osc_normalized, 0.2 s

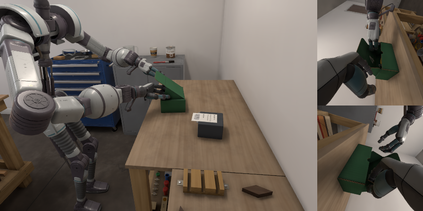R 679 -75 104, 96 -6 -27, 11 98 17, 0, tips 21 49 152, 29 68 153, 6 70 154. L 626 155 131, 79 7 -61, -32 89 -32, 35, tips 21 -31 153, 30 -86 155, 6 -86 154. Base. Camera 732 -1095 559, -9 89 -45, 100 7 -6

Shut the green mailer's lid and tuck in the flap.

[0.000, 0.000, 0.000, 0.000, 0.000, 0.000, 1.00, -0.002, 0.006, 0.001, 0.000, 0.000, 0.000, 0.000, 0.000, 0.000, 0.056, 0.029, 0.025, -0.124, 0.190, 0.046, 0.35, -0.001, 0.024, 0.000, 0.000, -0.015, 0.000, 0.000, -0.015, 0.000, 0.000, 0.000, 0.000]
